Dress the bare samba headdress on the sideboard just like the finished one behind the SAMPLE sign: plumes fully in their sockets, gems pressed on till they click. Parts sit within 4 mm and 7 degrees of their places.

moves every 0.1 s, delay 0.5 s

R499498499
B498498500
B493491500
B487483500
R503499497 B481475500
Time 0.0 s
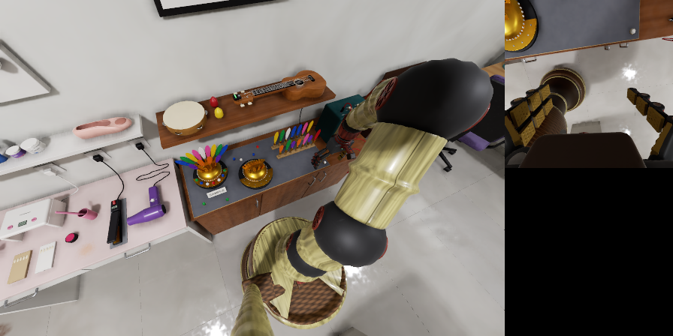C559 R592676366500600500595500530132e559535298

B475469500
B472464500
B470462500
B470462501
B472464501
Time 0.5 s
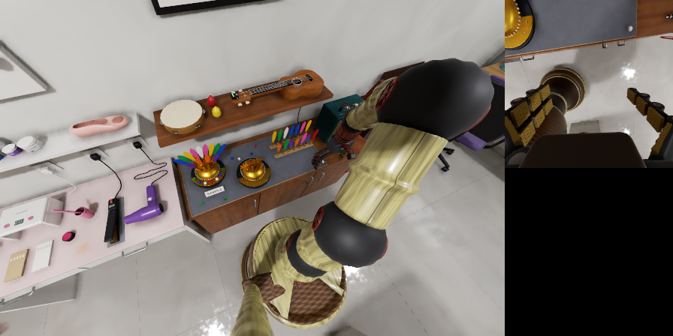C559 R593676365501600500595499530132e559535297

B475468500
B479474500
B486481500
B493490500
hold
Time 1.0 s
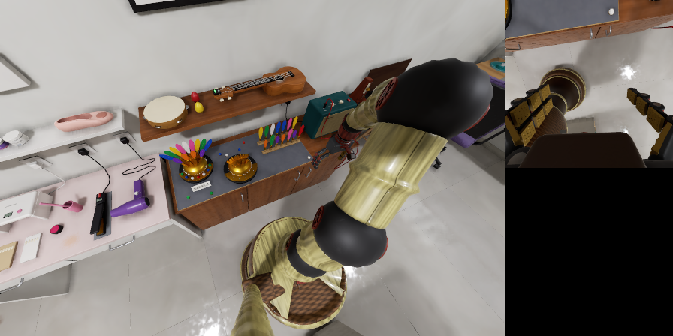C559 R592676366500600500595500530132e556535299

hold
hold
hold
hold
hold
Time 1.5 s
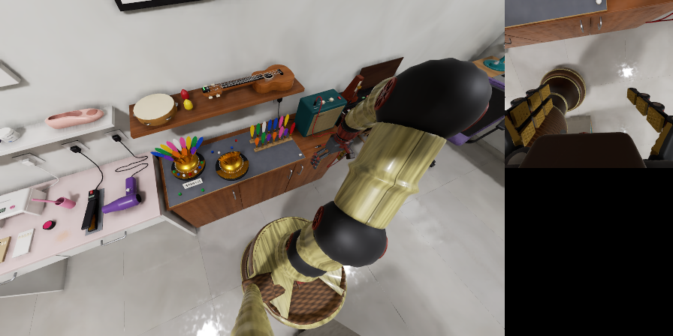C559 R591676366500600500595500530132e557535298

hold
R499498500500500500460
R498499507500499500460
R498500516500497500460
R497502529500495500500
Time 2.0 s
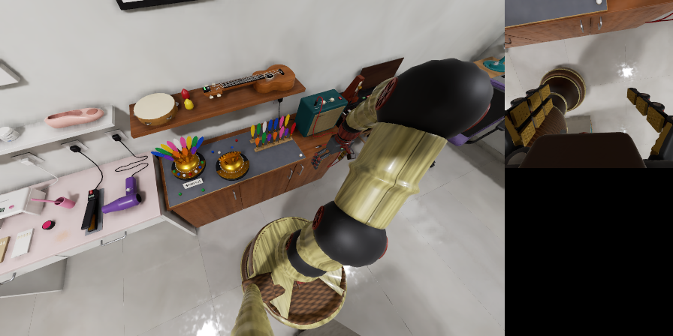C559 R592676366500600500595500530132e559535298

R496503541501493500500
R495504549501491500460
R494504551501491500460
R494504552501491500460
R495504552501491500460
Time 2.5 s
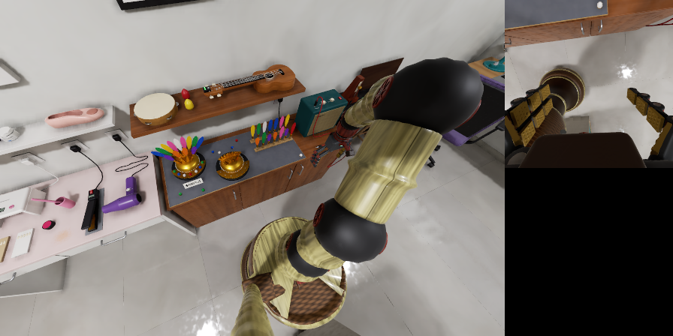C559 R592676371500600499595500533132e560536301

R495503553501491500460
R495503552502491500460
R495503547502492500460
R496503539502493500462
R496501528501495500500
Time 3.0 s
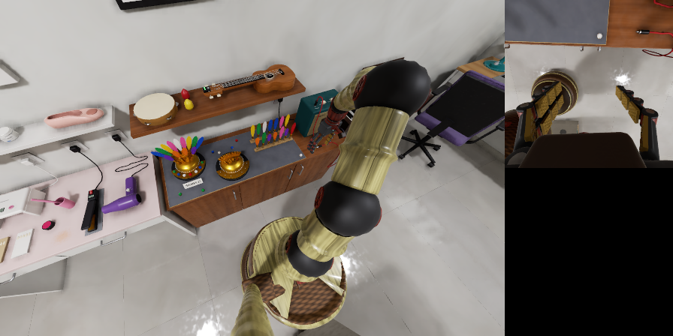C559 R589680398500600499588501547095e562546318

R498500517501497500500
R499498508
hold
hold
hold
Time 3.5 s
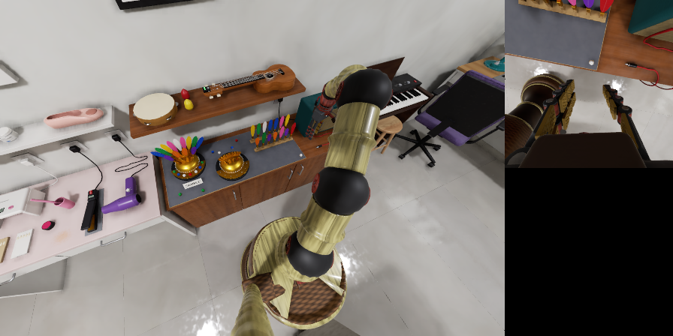C559 R587682422500600499580501560049e563559334

hold
hold
hold
R499497498
hold
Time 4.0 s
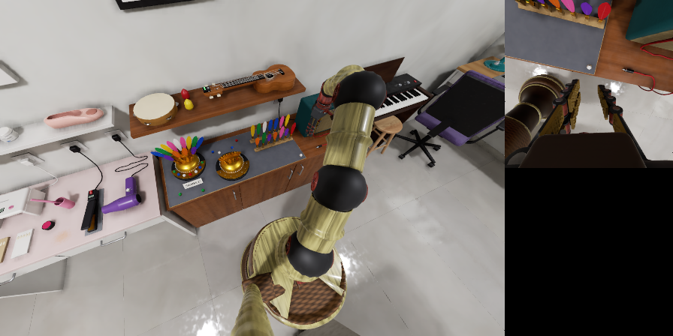C559 R586682426500600500579500561034e563562338

R499497498
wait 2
R500499498
R500503498e500508504
R499508499e500514504
R499514499e500520504
R499518499e500523504
R500522498e500525505
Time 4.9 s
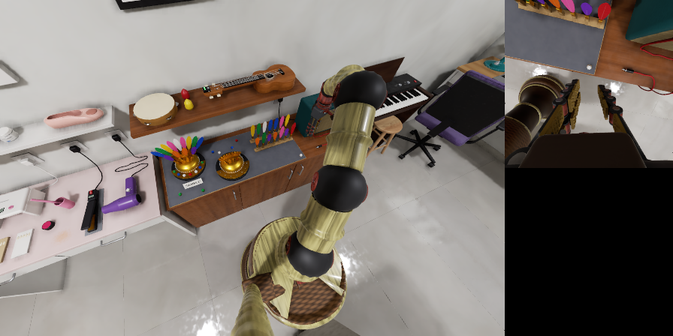C559 R586682426500600500579500561034e562561337

R499521498e500525505
R499519499e500524504
R499516499e500522503
R500515498e500522503
R500516498e500523503
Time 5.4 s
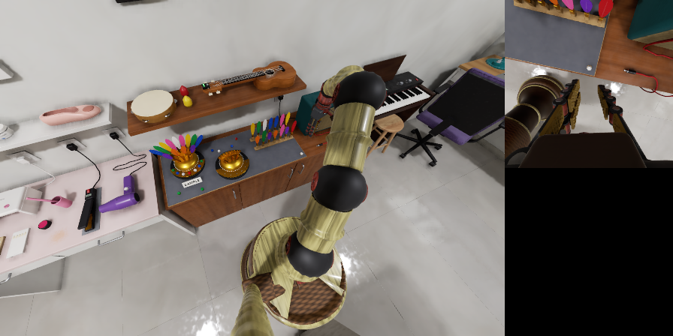C559 R586683426500600500579500561034e563562338

R499517499e500524504
R499517499e500523504
R499517499e500522504
R500517499e500522504
R500515499e500521503
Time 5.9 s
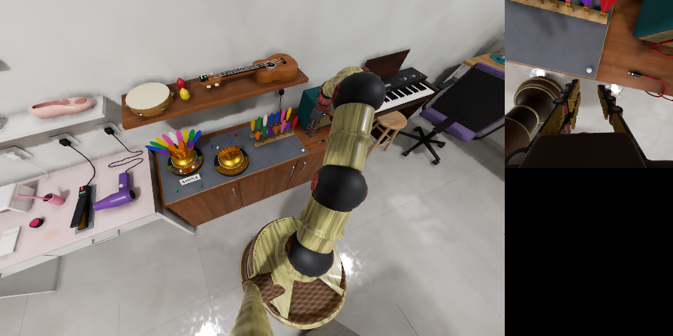C559 R586684426500600500579500561034e563562338

R499515499e500521503
R499515499e500521503
R499516499e500522503
R500516499e500522503
R500515498e500521503
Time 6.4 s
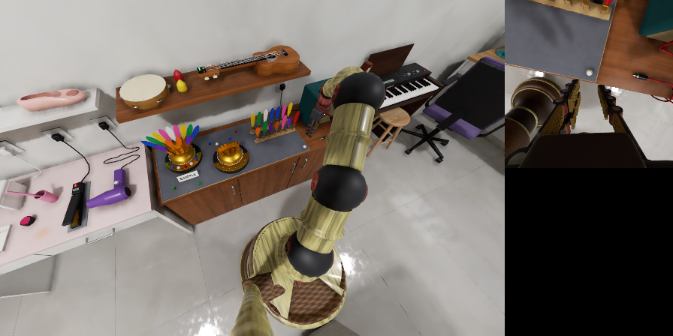C559 R586684426500600500579500561034e563562338

R500514498e500520503
R499515499e500521503
R499516499e500522504
R499516499e500521503
R500515499e500520503
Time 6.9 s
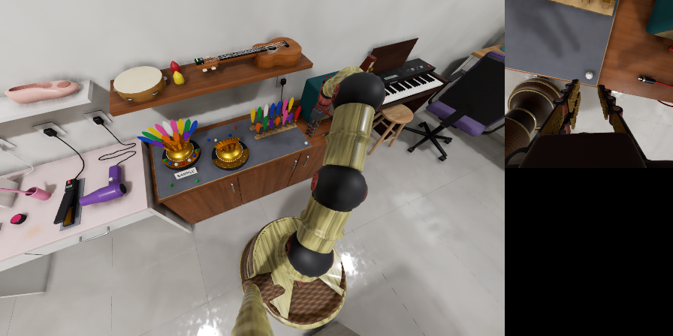C559 R586684426500600500579500561034e563562338

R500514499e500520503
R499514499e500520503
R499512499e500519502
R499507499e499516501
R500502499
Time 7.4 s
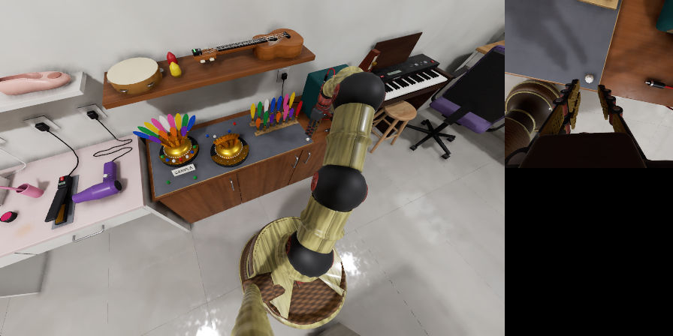C559 R586684426500600500579500561034e563562338

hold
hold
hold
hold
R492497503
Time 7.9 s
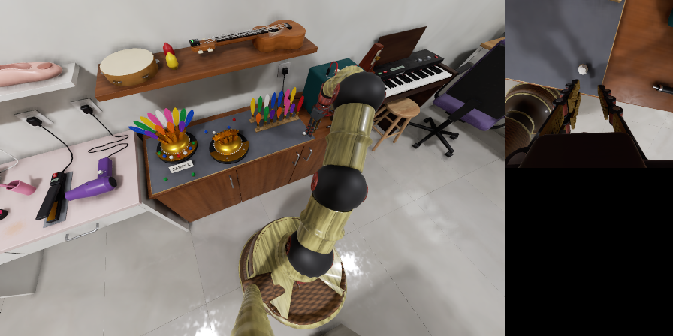C559 R586683426500600500579500561034e563562338

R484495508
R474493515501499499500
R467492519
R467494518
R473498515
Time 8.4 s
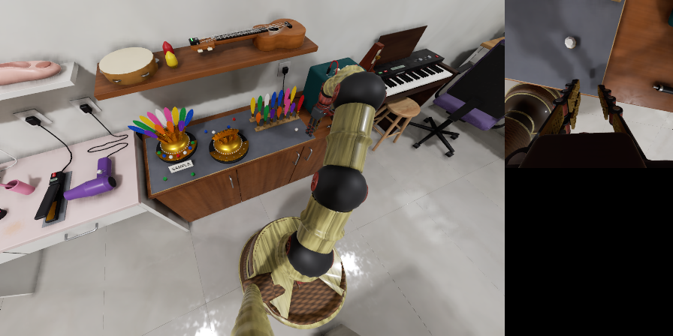C559 R586683426500600500579500561034e563562338

R483504509
R491508503
R497506500
hold
R500498499
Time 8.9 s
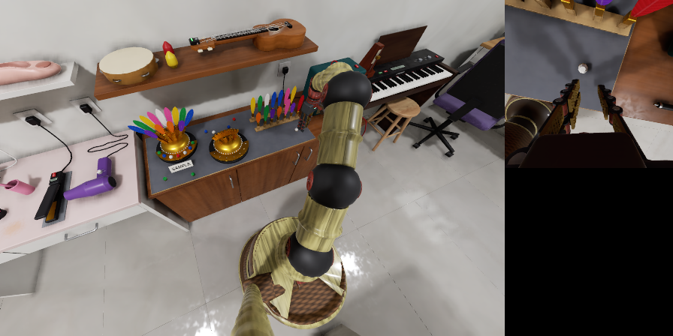C559 R572680435501600500579499562034e555564342

hold
R499500499
R497504502
R495509504
R496513503
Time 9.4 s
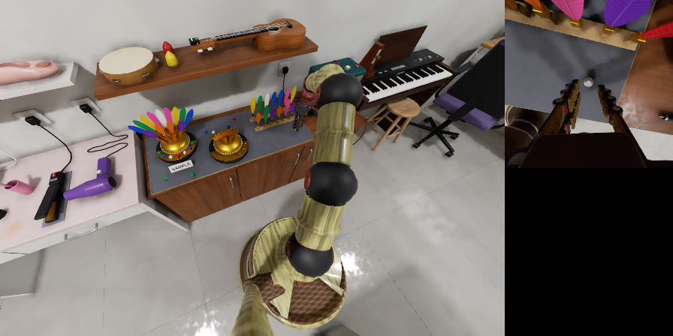C559 R568683437501600500579499562034e554566344

R499513500
R500507499500500501500
hold
R499498499500500500500
R499498498500500499466
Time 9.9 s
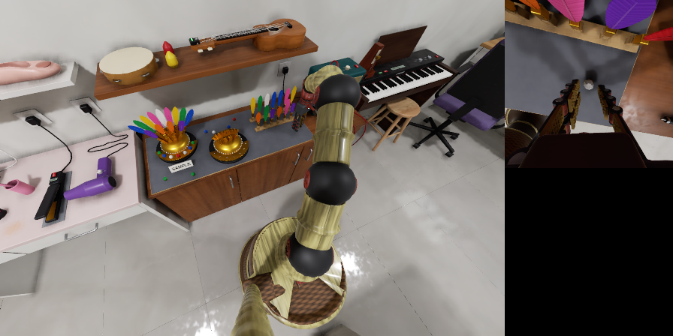C559 R567686438500600500579499562034e554569346

hold
hold
hold
hold
hold
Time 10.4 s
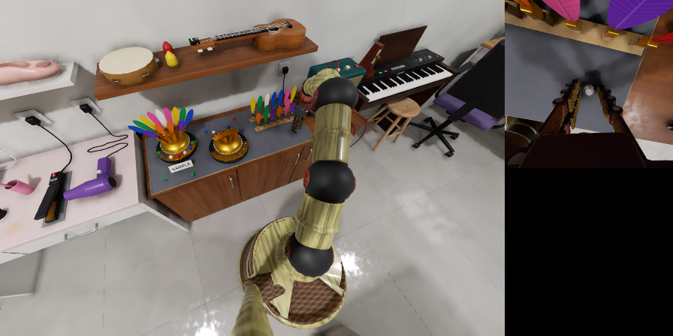C559 R567690438500600500579500562034e554570347

hold
hold
hold
hold
R499490499
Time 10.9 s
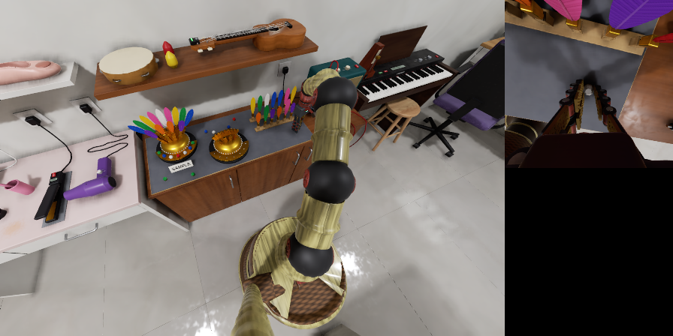C559 R567690438500600500579500562019e554570347

R498483498
R491478494500499500500
R481479488500497500500
R469482482500495500500
R460487476500494500500
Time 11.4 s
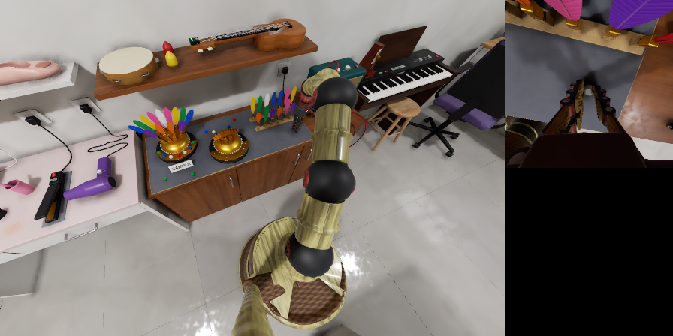C559 R567690438500600500579500562018e554570347

R455491474500494500500
R454491474500494501500
R453492473499494501500
R454492473499493501500
R453494472499493500500
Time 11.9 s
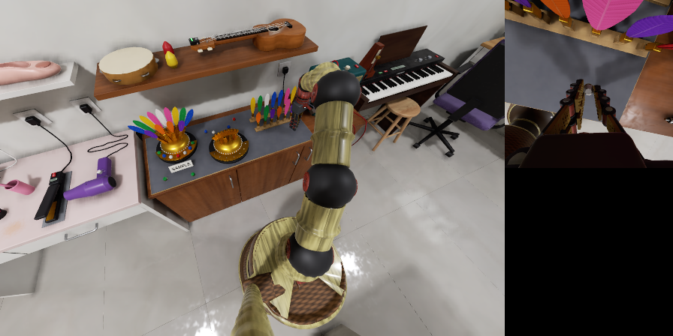C559 R557680433500600501575499566018e547560339

R453494473499494500500
R453494473499494501500
R454494473500493501500
R455495473500493501500
R454495473499493501500
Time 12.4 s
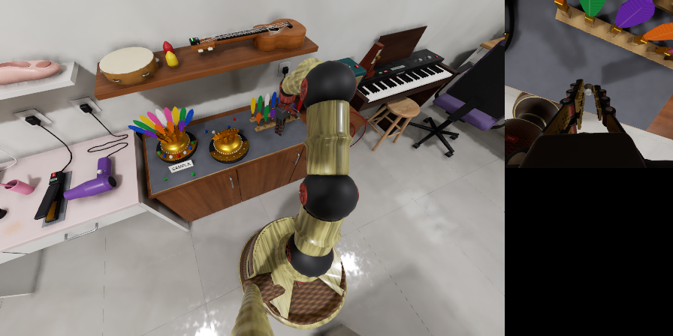C559 R533677419500600501567499574018e536551329

R454496473499493501500
R454496473500494500500
R456498474500494500500
R460500476499494501500
R469506481499495501500
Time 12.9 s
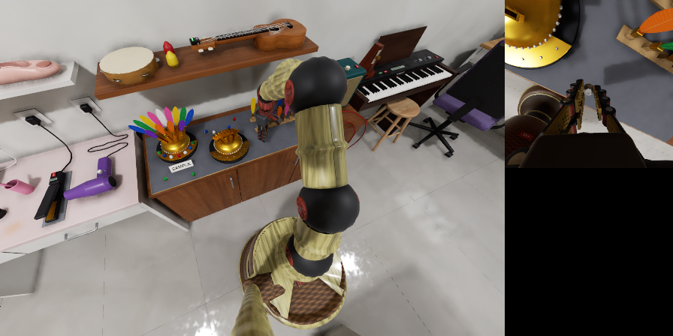C559 R511675406501600501558499581018e528546321

R478511487500497501500
R489514493
R497513497500499501500
R501508499
hold
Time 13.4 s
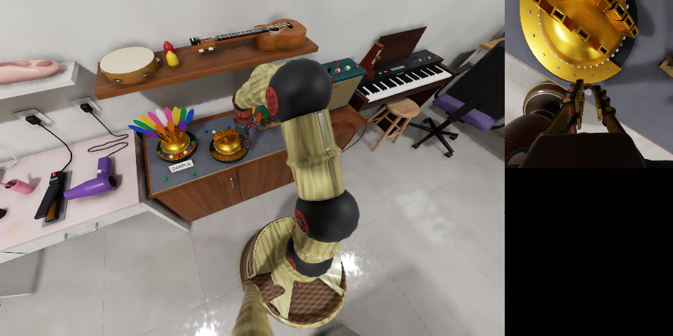C559 R487674392501600501548499588018e519543314

hold
hold
hold
hold
R502498500
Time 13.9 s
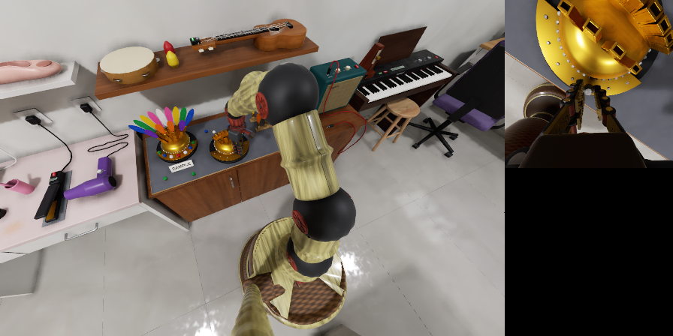C559 R481681388500600500545499589018e515545315

R503498501
hold
hold
hold
R500500499
R501502499
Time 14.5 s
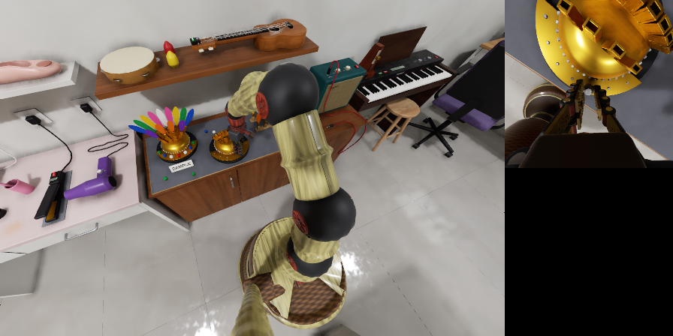C559 R481681388500600501545499589018e515545315

R501504499
R501504500
R501504500
R501504500
R501504499
R501506499
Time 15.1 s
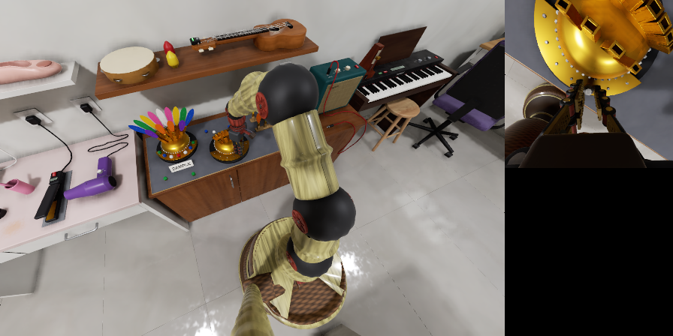C559 R481682389500600501545499589018e515546316

R501508499
R501511499
R501512499
R501515499
R501499499
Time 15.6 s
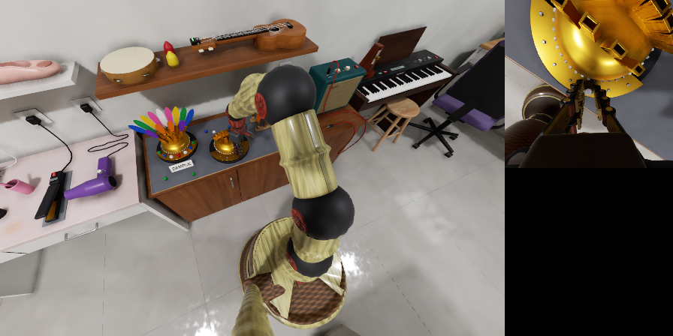C559 R481684389500600501545499589018e515547317

hold
hold
hold
hold
hold
